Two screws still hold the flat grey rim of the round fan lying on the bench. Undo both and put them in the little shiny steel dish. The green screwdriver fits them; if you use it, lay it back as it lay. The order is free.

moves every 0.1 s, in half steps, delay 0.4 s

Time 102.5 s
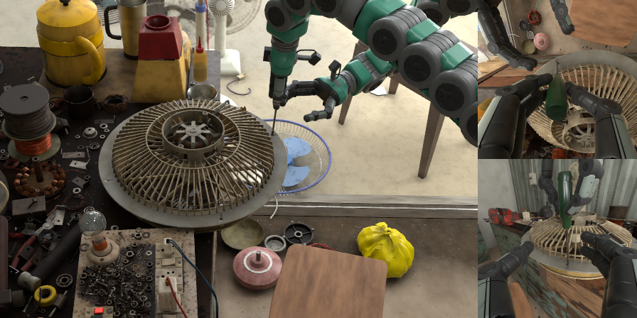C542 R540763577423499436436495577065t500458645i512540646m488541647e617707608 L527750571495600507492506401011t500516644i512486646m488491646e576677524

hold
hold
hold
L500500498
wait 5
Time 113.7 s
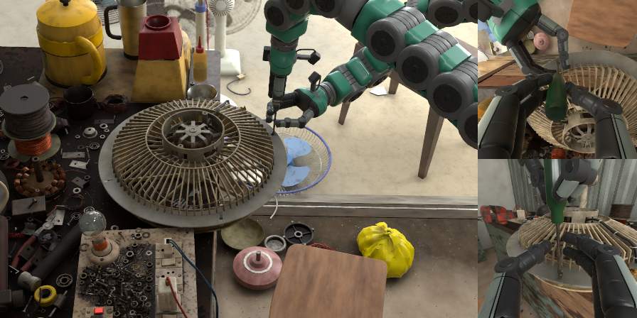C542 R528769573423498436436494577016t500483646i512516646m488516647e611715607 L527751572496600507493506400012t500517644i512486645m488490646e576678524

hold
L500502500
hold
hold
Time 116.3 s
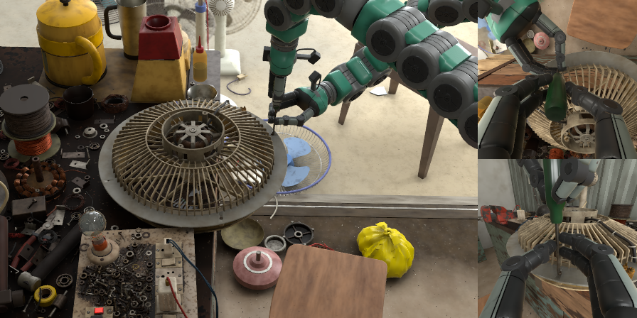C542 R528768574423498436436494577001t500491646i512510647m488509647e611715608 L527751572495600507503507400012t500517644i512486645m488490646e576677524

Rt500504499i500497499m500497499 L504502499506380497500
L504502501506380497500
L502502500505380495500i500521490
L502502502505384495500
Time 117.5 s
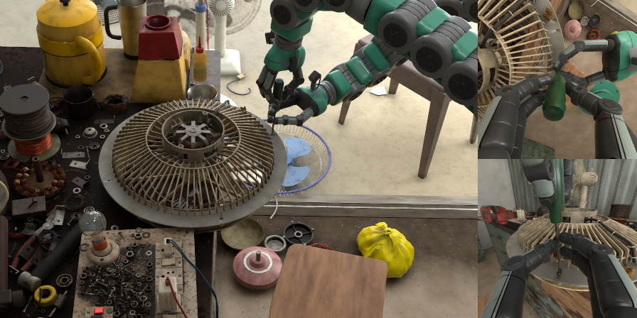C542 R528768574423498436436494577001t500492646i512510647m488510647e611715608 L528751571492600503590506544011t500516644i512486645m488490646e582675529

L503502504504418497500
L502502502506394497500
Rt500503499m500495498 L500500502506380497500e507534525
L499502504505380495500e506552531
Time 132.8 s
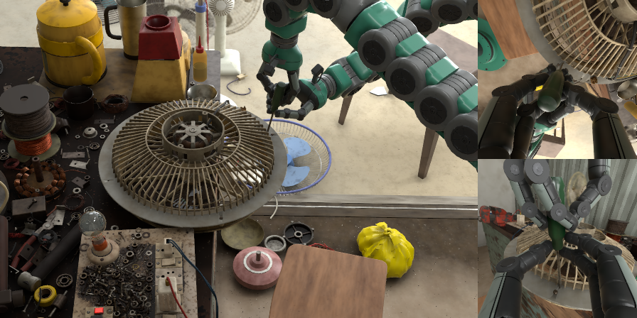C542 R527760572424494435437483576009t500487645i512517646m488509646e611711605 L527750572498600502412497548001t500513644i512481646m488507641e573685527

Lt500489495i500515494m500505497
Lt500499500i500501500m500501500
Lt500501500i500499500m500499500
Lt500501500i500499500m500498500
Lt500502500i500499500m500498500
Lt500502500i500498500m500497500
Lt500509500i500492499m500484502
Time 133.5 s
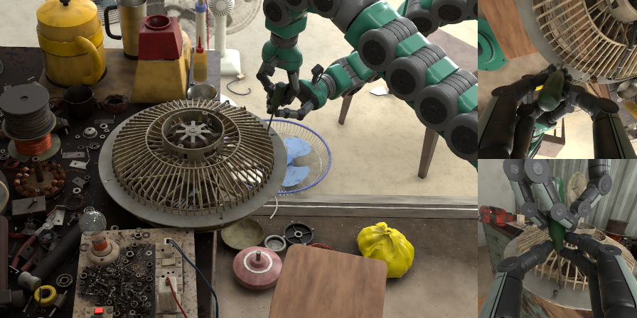C542 R527760572424494435437483576008t500487645i512517646m488508646e611711605 L527750572498600502412497548003t500514645i512480647m488507642e573685527

Lt500513500i500487499m500469503
Lt500510501i500490500m500467504
Li500496500m500472502
Lt500502500i500502500m500490501
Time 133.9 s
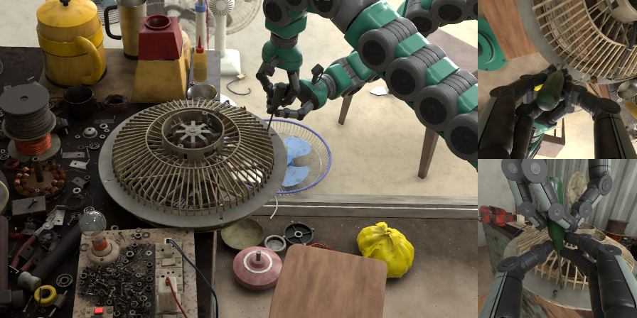C542 R527760572424494436437483576008t500487645i512517646m488509646e611711605 L527750572498600502412497548008t500516645i512478647m488504642e573685527

Li500504500m500500501
Li500505500
hold
hold
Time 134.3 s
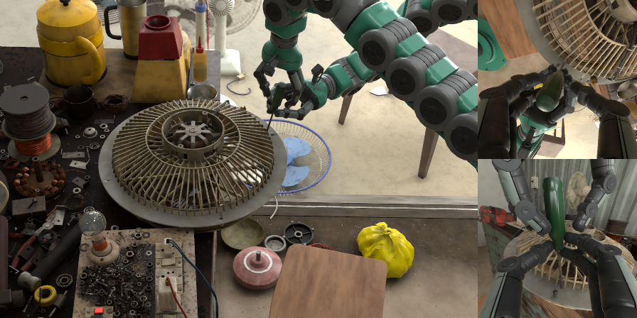C542 R527760572424494436437483576008t500487645i512517646m488509646e611711605 L527750572498600502412497548042t500528646i512468646m488470646e573685527

hold
R500498500 L500496498t500498500i500502500m500502500
R500496500 L501492494500500502500t500497500m500503500
R500494498 L500488492t500499500m500502500
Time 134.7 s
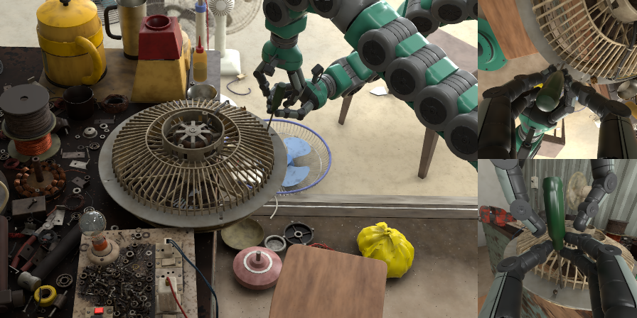C542 R527760572424494436437483576008t500487645i512517646m488509646e611711605 L527750572498600502412497548038t500528645i512473646m488472646e573685527

R502492498 L501486494t500496499i500503499m500503499
R502492502497500496500 L501482496t500500501i500501500m500501500
R503492504495500493500 L500484498
R503494506492500489500 L498486502502500502500t500501501i500499501m500499501
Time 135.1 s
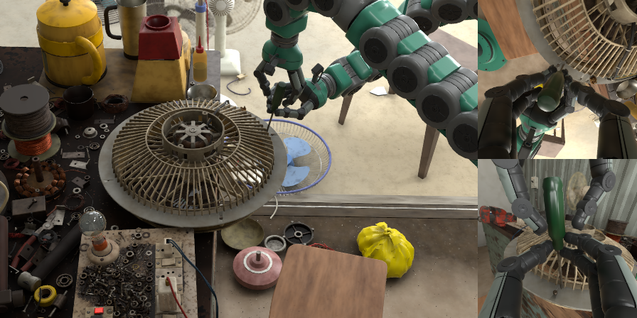C542 R527760572424494436437483576008t500487645i512517646m488509646e611710605 L527749571497600502412496548034t500526645i512474646m488475646e574682526

R505496507489500486500 L499490506
R505496507490500488500 L499494506
R503498504494500491500 L499498506e500506510
R500500502497500496500 Le504500509
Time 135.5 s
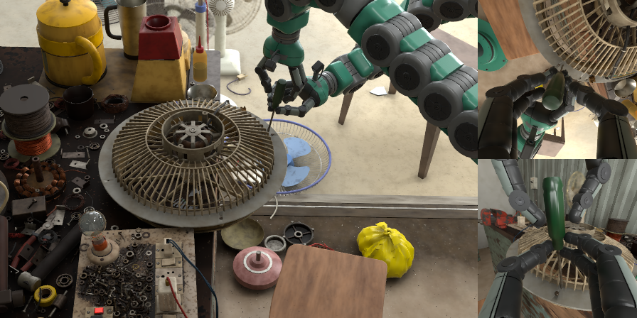C542 R527758572424495436437489576008t500487645i512517646m488509646e611708605 L527746571497600503412496548034t500526646i512475646m488475646e574681525

hold
hold
hold
Lt500496500i500503500m500504500
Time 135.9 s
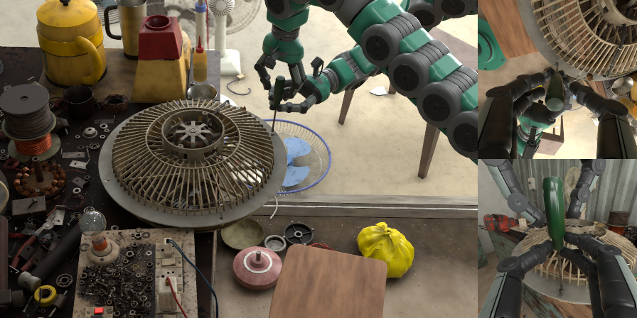C542 R528758573423497436436497577008t500487645i512517646m488509646e612707605 L527745572496600503413495548034t500526646i512475647m488475647e575681527

Lt500494500i500505500m500506500
L498500500t500494500i500505500m500506500
Lt500494500i500505500m500506500
Lt500494500i500505500m500506500
Lt500494500i500505500m500506500
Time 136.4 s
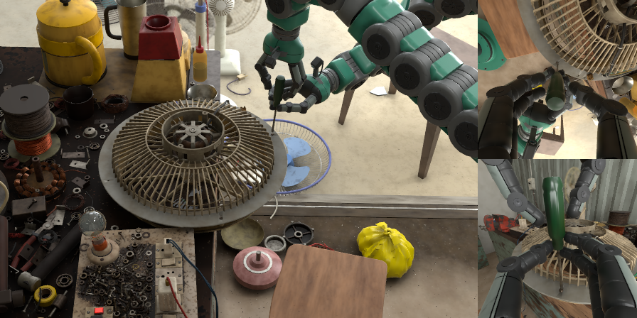C542 R528758573423496436436497577008t500487645i512517646m488509646e612707605 L527745572496600503412495548029t500523646i512477647m488477647e575681527

Lt500499500i500506500m500501500
Li500506500m500501499
Lt500496499i500501500m500504499
Lt500485494i500507497m500512496
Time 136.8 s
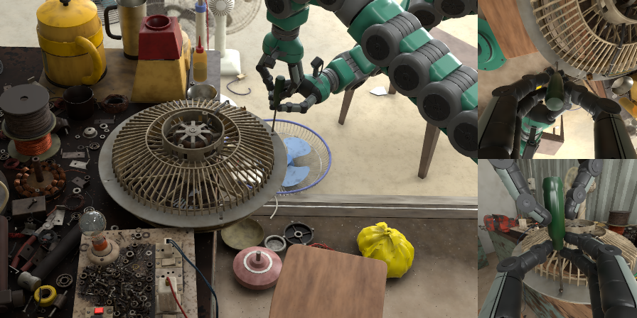C542 R528758573423496436436497577008t500487645i512517646m488509646e612707605 L527745572496600503412495548017t500517646i512483647m488482648e574682527

Ri500488496m500487494 Lt500477489i500513493m500518493
Lt500477489i500515493m500519492
Lm500520492
Li500511496
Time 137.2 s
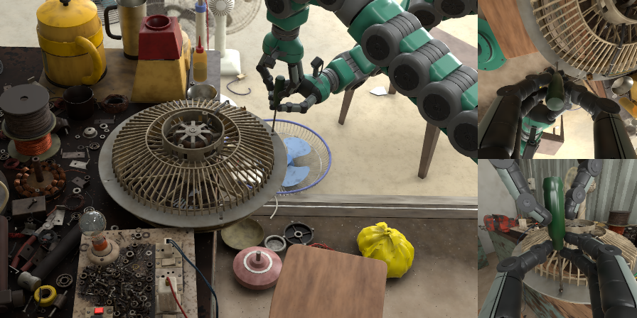C542 R528758573423496436436497577008t500487645i512517646m488509646e612707605 L527745572496600503412495548015t500516646i512485647m488483647e574682527

Lt500480490
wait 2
Rt500508497i500494498m500493497
Rt500499500i500499500m500499500
Ri500501500m500501500
Rt500499500i500502500m500502500
Rt500499500i500502500m500502500
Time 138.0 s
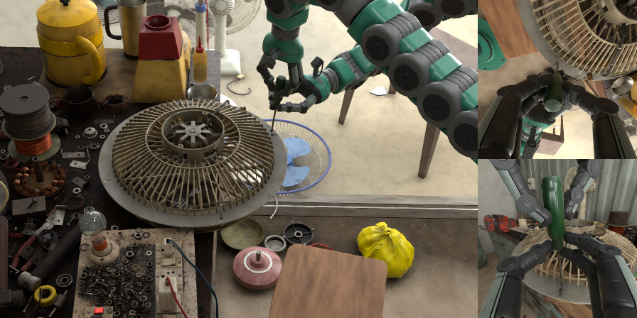C542 R528758573423496436436497577009t500487645i512517646m488509646e612707605 L527745572496600503412495548012t500514645i512488645m488483647e574682527

Rt500498500i500503500m500503500
Rt500491500i500508500m500511500
Rt500492500i500506500m500511500
Ri500503500
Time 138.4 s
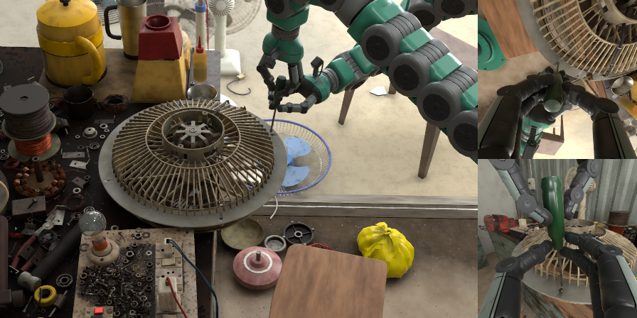C542 R528758573423496436436497577013t500485645i512519646m488511647e612707605 L527745572496600503412495548012t500514645i512488645m488483647e574682527

Ri500499500
Ri500498500
hold
hold
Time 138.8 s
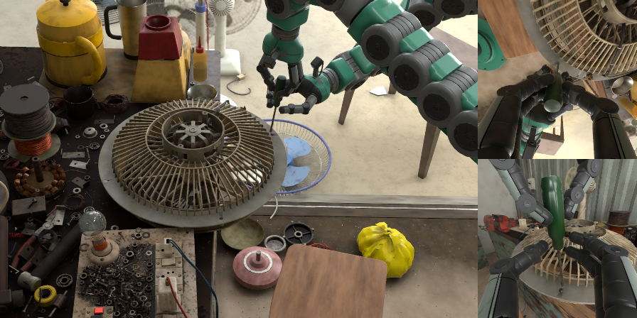C542 R528758573423496436436497577029t500477646i512525646m488521647e612707605 L527745572496600503412495548012t500514645i512488645m488483647e574682527

L498500500503466495500
L496500501504432491500
L496502499506424491500
L497504494505438493500t500478489i500512495m500523490
L499500494503462495500t500475487i500514494m500525489
L502502498t500476488i500513495m500524489
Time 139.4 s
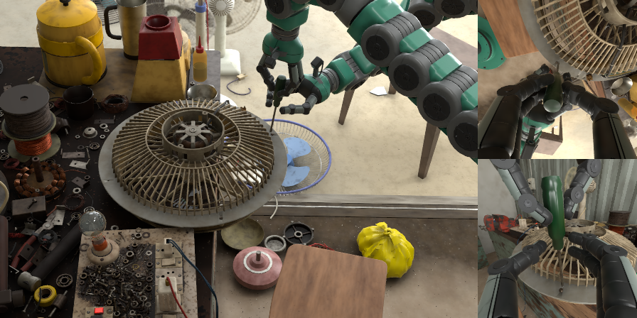C542 R528758573423496436436497577029t500476646i512523646m488523647e612707605 L527745572498600504406496534012t500514645i512488645m488483647e573684527

Lt500480491i500509496m500521491
L500500498
hold
hold
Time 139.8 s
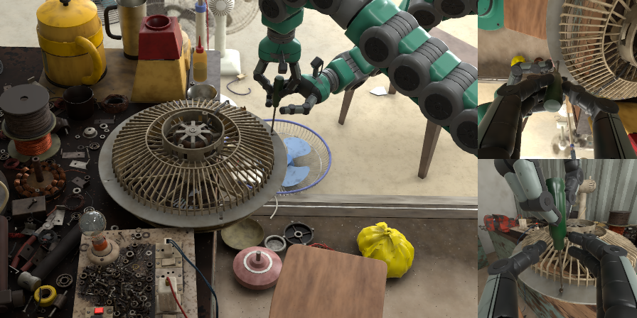C542 R528758573423496436436497577029t500476646i512523646m488523647e612707605 L526746572501600507400501498011t500514645i512488645m488483647e573682527

L500502500
hold
L500502500
L500502500
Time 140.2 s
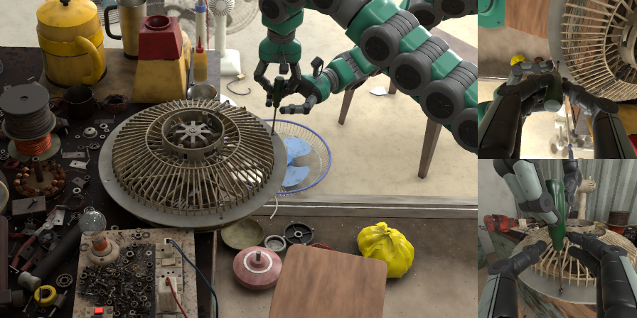C542 R528758573423496436436497577029t500476646i512523646m488523647e612707605 L526746572500600507400501498012t500514645i512488645m488483647e574681526

hold
hold
L500500500
hold
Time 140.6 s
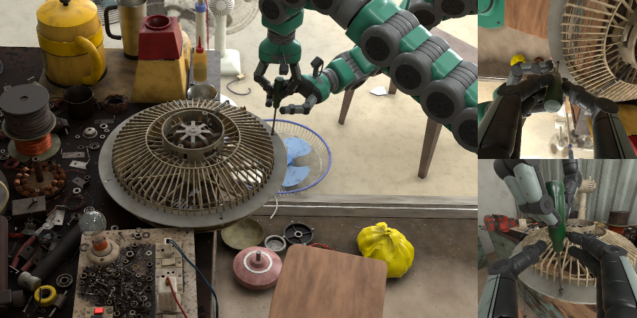C542 R528758573423496436436497577029t500476646i512523646m488523647e612707605 L527746572501600507400501498012t500514645i512488645m488483647e574681526

Rm500499500 L500500500500496500500
Rt500501500i500499500 L502500498500478500500
R500500500502500500500 L502502498500452500500
L504500497500422500500
R500500500504500499500e502498489 L506502499502398500500t500478489i500510497m500525489
L508502499502384498500t500476487i500511496m500527487
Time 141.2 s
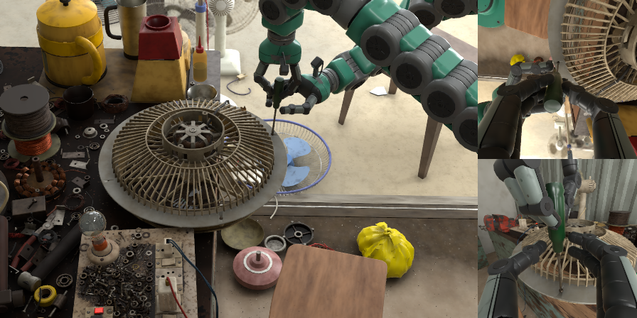C542 R528758573423496436436497577029t500476646i512523646m488522647e612707605 L527747571500600507400501492011t500514645i512488645m488483647e574680526

R502500498 L508500499501382496500t500474485i500513495m500529486e523494516
R500500498502500500500 L506500501501382496500e522504518
R500502500 L505500503503382495500i500511495e520506519
R500502500502500500500 L502500502503380495500e517510517
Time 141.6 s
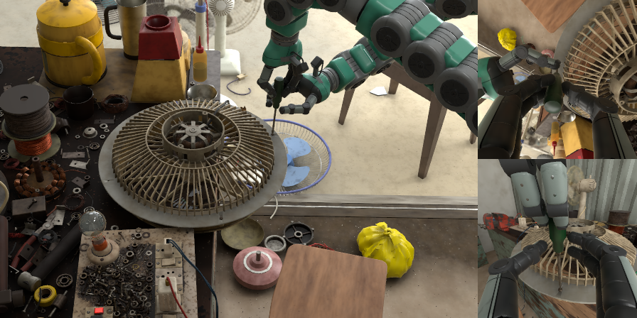C542 R528758573423498436436495577028t500477645i512522646m488522647e612706604 L527747571497600507427502432010t500513645i512490645m488482647e579675527

L503500504503382495500e516518521
L503500504503386495500e517528525
L503500504504392497500e513532524
L501502504504396497500e508524519
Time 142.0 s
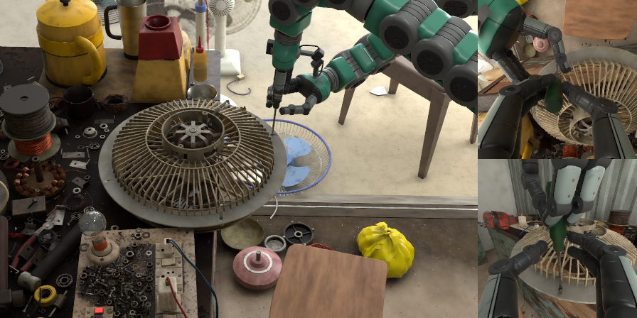C542 R528758573423499436436495577028t500477645i512522646m488522647e612706603 L528747571495600506501506400009t500513645i512491645m488482647e583676530

L499500504504398497500e500514512
L500500502503398495500e493502503
L500500502505396495500e492500501
L499500504505396495500e492506501
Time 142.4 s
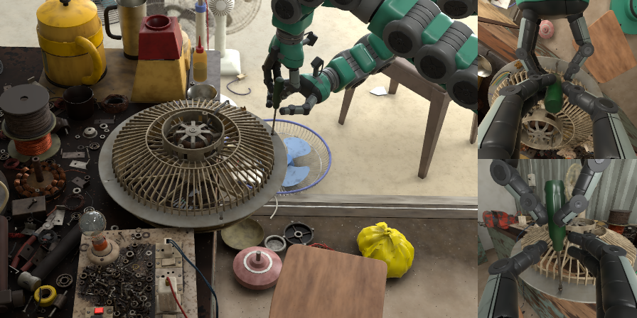C542 R528758573423499436436495577028t500477645i512522646m488522647e612706603 L529746572493600504577508437009t500513645i512491645m488482647e585681534

L496500503505394495500e488508502
R500500500 L498502502505392495500e488506500
L496502503505392495500e487502496
L496500501505392495500e485504495
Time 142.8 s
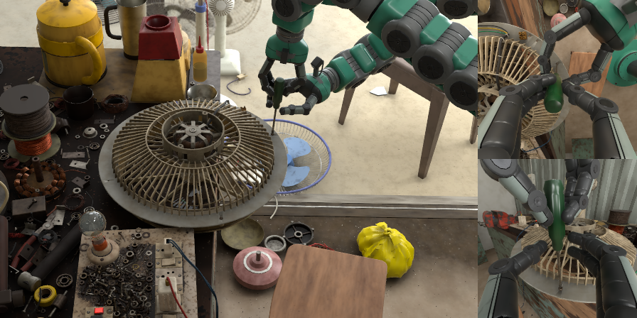C542 R528758573423499436436495577028t500477645i512522646m488522647e612706603 L528746573494600503600507495009t500513645i512491645m488482647e584681535

L496500501505392495500e485508495
L496502501506392497500e487510496
L496502499506392497500i500510496m500530485e487508494
L495502497505392495500e488502490
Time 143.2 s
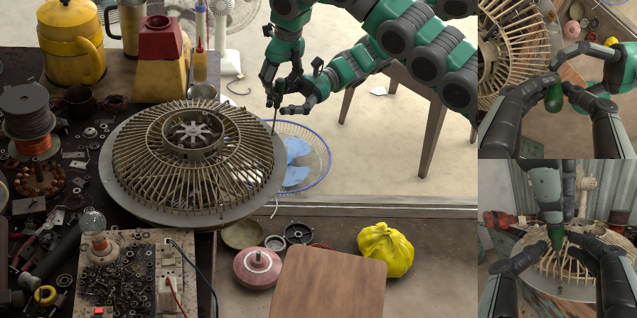C542 R528758573423499436436495577028t500477645i512522646m488522647e612706603 L528746573495600502575503566009t500513645i512491645m488482647e582682534

L495502497507392495500e490504492
L498502498506392497500e495500493
L500502498506398497500e499500496
L499502496504414497500e499490492
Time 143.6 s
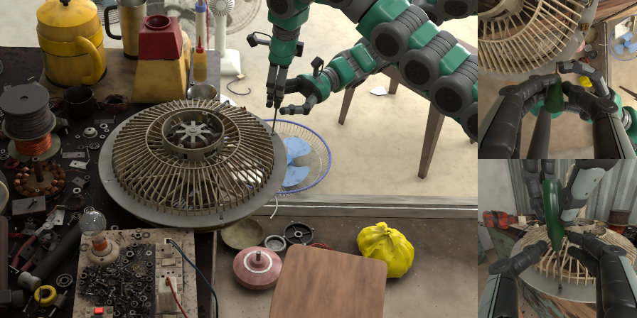C542 R528758573423499436436495577028t500477645i512522646m488522647e612706603 L527746573496600502509499600009t500513645i512491645m488482647e579683534

L500502498504436497500e499490492
L500500498502464500500
hold
hold
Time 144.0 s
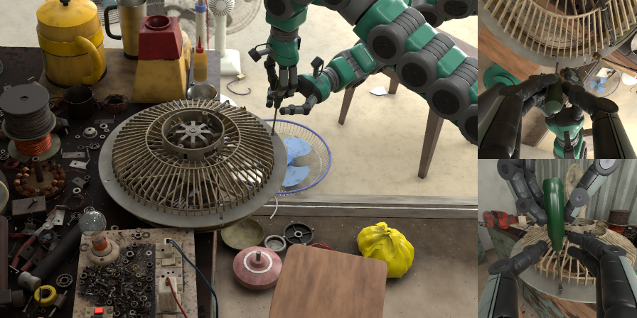C542 R528758573423499436436495577028t500477645i512522646m488522647e612706603 L527746572497600503443496582009t500513645i512491645m488482647e578683533

hold
Rm500499500
Rt500505500i500496500m500495500
R502500498
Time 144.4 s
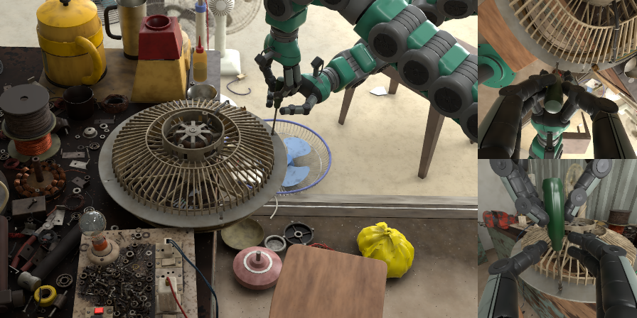C542 R528758573423499436436495577028t500477645i512522646m488522647e612706603 L527746572497600503431496572009t500513645i512491645m488482647e578682532

Rt500505500i500496500m500495500 Lt500474486i500509497
Rt500505500i500496500m500495500
Rt500505500i500501500m500495500
Rt500505500i500501500m500495500
Rt500500499m500494500 Lt500480490i500507497m500524489
Rt500499500m500494500 Lt500493497i500502499m500508497
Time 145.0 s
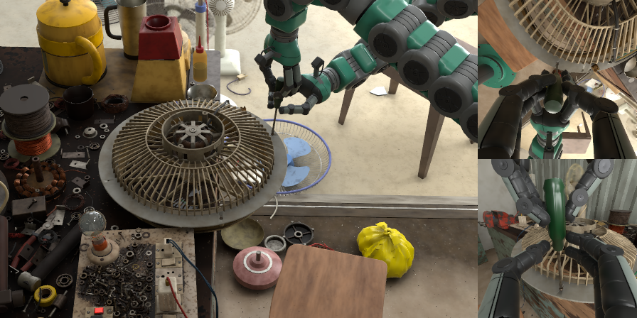C542 R528758573423499436436495577018t500482645i512519647m488517647e612706603 L527746572497600503431496572009t500513645i512491645m488482647e578682532

Rm500494500 Lt500501500i500499500m500499500
Rt500503499i500497499m500498499 Lt500501500i500499500m500499500
Rt500510497i500493498m500494497 Lt500502500i500498500m500499500
Rt500515493i500489496m500489494 Lt500502500i500497500m500499500
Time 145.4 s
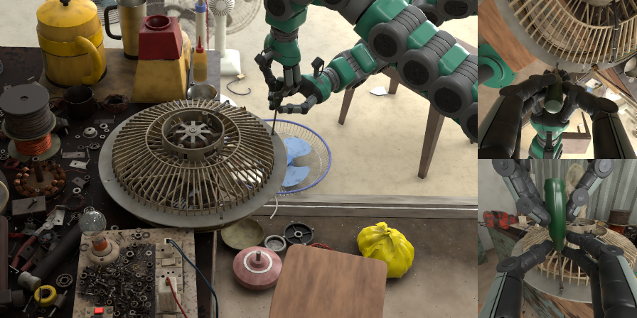C542 R529758573423499436436495577013t500485645i512520647m488511647e612706603 L527746572497600503431496572010t500513645i512491645m488482647e578682532

Rt500515493i500488496m500487494 Lt500506500i500491501m500496500
Rt500515493i500488496m500487494 Lt500509500i500488501m500492499
Rt500513494i500488496 Lt500508500m500494499
Rt500507498i500495499 Lm500498499
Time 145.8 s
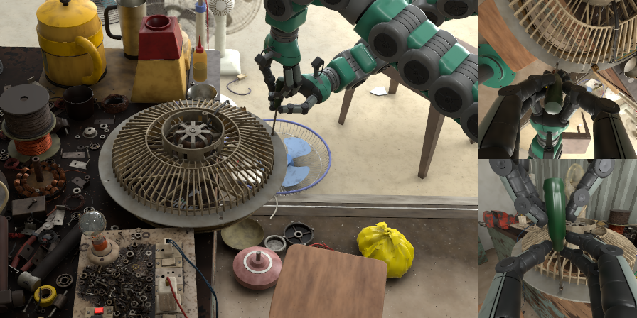C542 R528758573423499436436495577010t500487645i512518646m488509647e612706603 L527746572497600503431496572014t500516645i512489645m488479647e578682532

Rt500506498i500497500 Li500497500m500502500
Lt500501500
Rt500507497i500497499m500492497 L500500500500504500500
Ri500497499 L504500501501522504500e514480499
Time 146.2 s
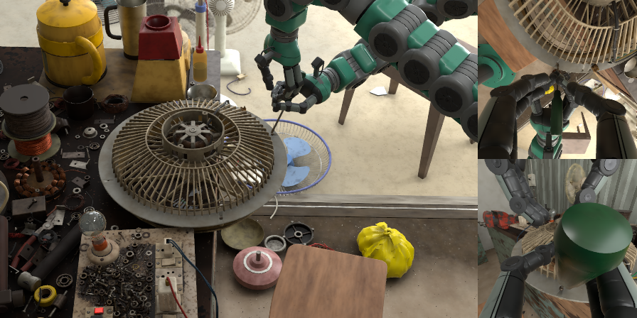C542 R529758573423499436436495577000t500496641i512508642m488502644e612706603 L527746572497600503431496572031t500524645i512478646m488473646e578682532

Rt500507497m500491497 L509500502500548508500e526462495
Rt500502500i500501501m500495499 L511498502498580509500e519462490
Rt500496503i500506503m500500501 L504498499495604507500
Rt500496502 L502500500493616505500
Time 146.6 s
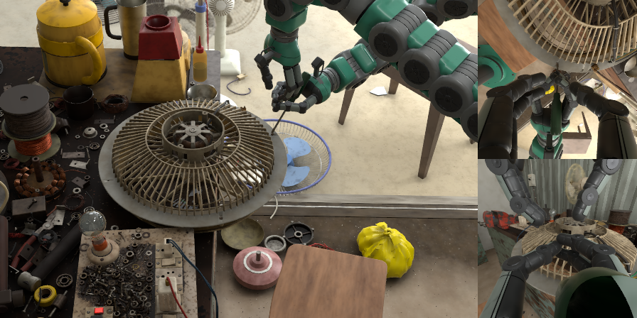C542 R529758573423499436436495577000t500497642i512507643m488503644e612706603 L527746572496600503435495576033t500525645i512476646m488475647e579681532

Ri500503501m500499500 L502498500493618503500
Rt500500501 L502498500493620503500
Rt500503499i500498499m500496499 L502500500493620503500
Rt500509496i500494498m500492497 L502500500494620503500
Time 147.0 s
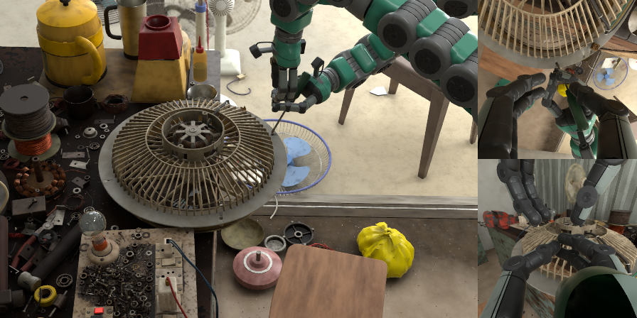C542 R529758573423499436436495577000t500494644i512511645m488503646e612706603 L528746572494600504497496600033t500525645i512476646m488475647e581675530

Rt500503499i500498500m500496499 L502500498494618503500
Rt500499501i500501501m500499500 L500500498493618505500
Rm500499499 L500500498493620505500
Rt500501500i500501501 L500500498493620503500
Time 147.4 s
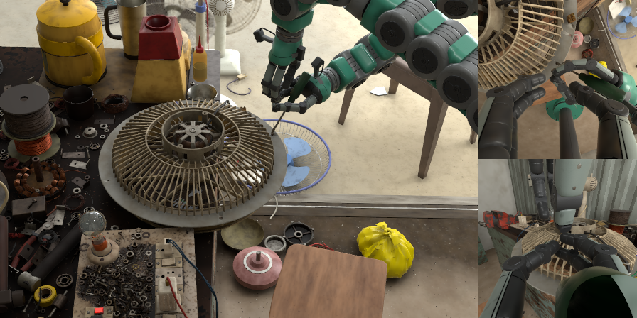C542 R529758573423499436436495577000t500496644i512510645m488502646e612706603 L529746572494600504573502568033t500525645i512476646m488475647e580675528

L500500498493618503500
L500500498494618503500
Rt500501500 L500500498494618503500e480530481
L500502498494614503500e483526487
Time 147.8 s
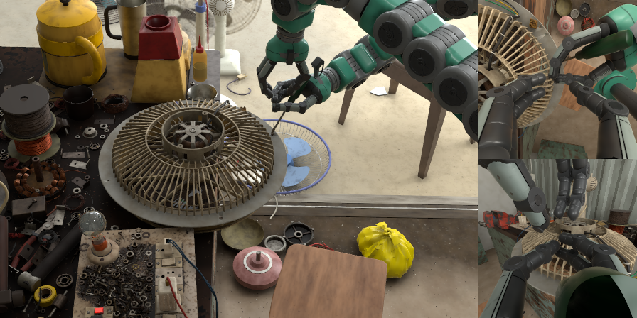C542 R529758573423499436436495577000t500495645i512510646m488503646e612706603 L529746572494600504599507490033t500525645i512476646m488475647e578676526

L500504500494608503500e489520494
L500500500494604503500e498502500
L498500498493604503500e498504500
R500500500 L500500500493604505500e500502500
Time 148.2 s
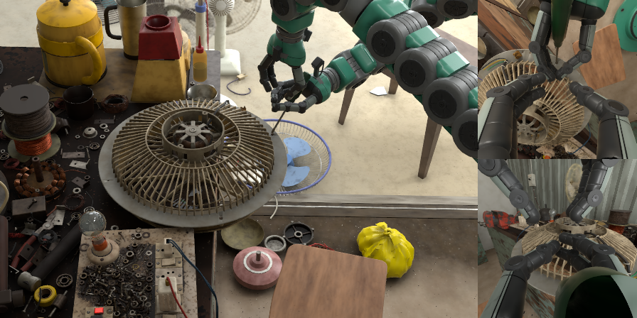C542 R529758573423499436436495577000t500495645i512510646m488503646e612706603 L528746571494600504559507420033t500525645i512476646m488475647e575680523

L498500498495604505500e500500500
Rt500500499m500499499 L500500500494602503500e498504500
L500500502493602503500e498502502
L498500500493604505500e498504502
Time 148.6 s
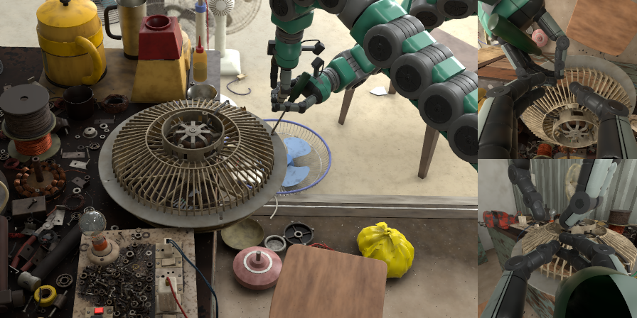C542 R528758573423499436436495577000t500496645i512510646m488503646e612706603 L528746571494600504489503401033t500525645i512476646m488475647e575681522

Rt500501500m500498500 L498500502494604503500e500500502
L498500500494604503500e501496504
L500500502493604503500e503496504
Rm500498499 L500500500493604505500e500502500
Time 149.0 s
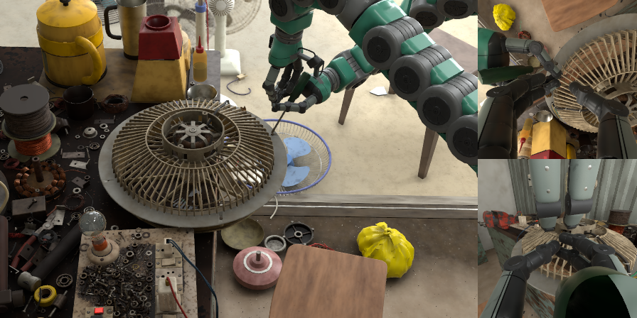C542 R529758573423499436436495577000t500495644i512510646m488504646e612706603 L528746572494600504425498434033t500525645i512476646m488475647e575681523

L500500502495598505500e495512497
L498500500496582503500e500500500
L498500502496560503500e505486505
L500500502498532502500e507486507
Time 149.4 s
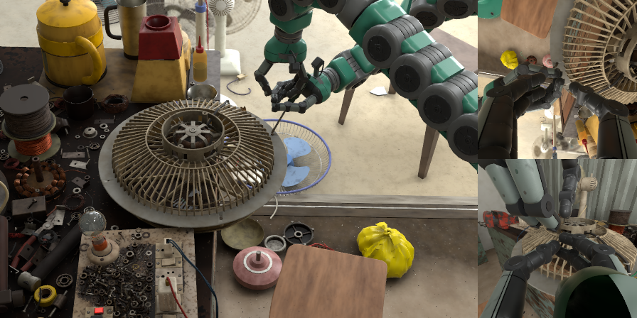C542 R529758573423499436436495577000t500495644i512510646m488503647e612706603 L528746572494600504400494502033t500525645i512476646m488475647e574681523

hold
hold
hold
L502488500502494500500t500504500i500495500m500496500
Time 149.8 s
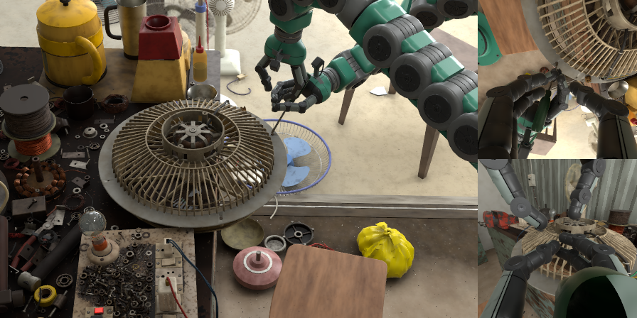C542 R529758573423499436436495577000t500495644i512510646m488503646e612706603 L528746572494600504411493545033t500525645i512476646m488475647e575680524

L504476497502488502500t500506500i500494500m500495500
L505460495505480505500m500495500
L507450495509474504500
R500498498 L507442495511472504500
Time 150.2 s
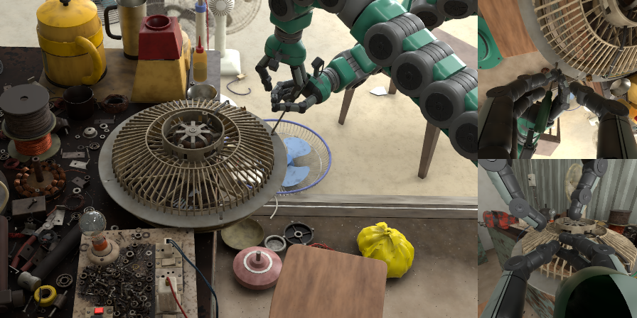C542 R529758573423499436436495577000t500495644i512510646m488503646e612706603 L528746572494600504410493544034t500526645i512475646m488475647e575680523

R498498498500500502500 L507440495509474504500
R495496495498500502500 L505456495507478503500
R495494493496500503500 L503468495505484503500
R492492491497500505500 L502484498502492502500
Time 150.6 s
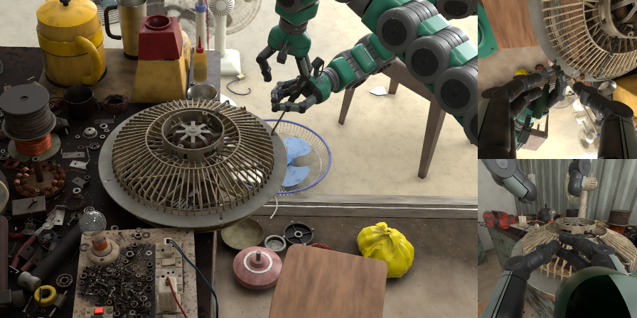C542 R528758573423499436436495577000t500495644i512510646m488503646e612706603 L529734571489599509404487526044t500531645i512470646m488470647e581668520

R492494491495500505500
R490492490495500505500
R490492488495500505500 L500500500500500500500
R490490488495500505500
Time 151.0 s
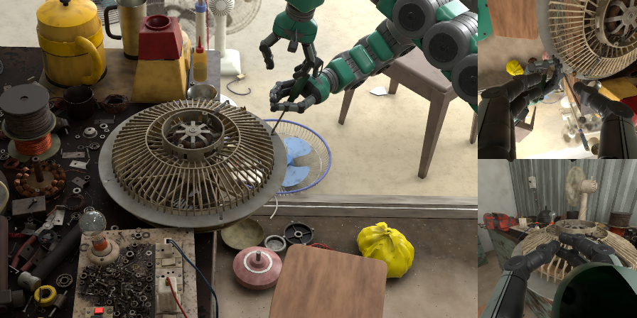C542 R527757572423496436436494577000t500495644i512510646m488503646e612706603 L530729570487598511403485516044t500531645i512470646m488470647e585662519

R490492490495500505500
R492494491495500505500
R494494491497500505500
R495496493
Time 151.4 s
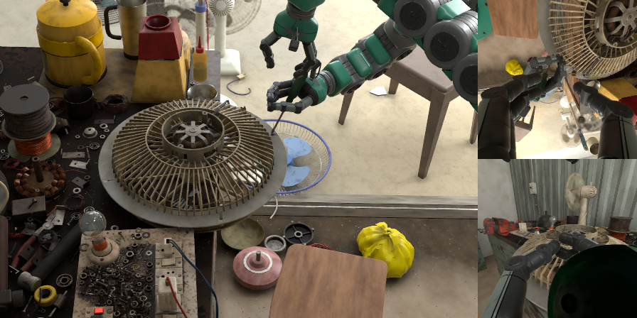C542 R525755569424490436436495577000t500495644i512510646m488503646e610708602 L530729570487598511402485516044t500531645i512470646m488470647e584662518

R497498496498500502500
hold
hold
hold
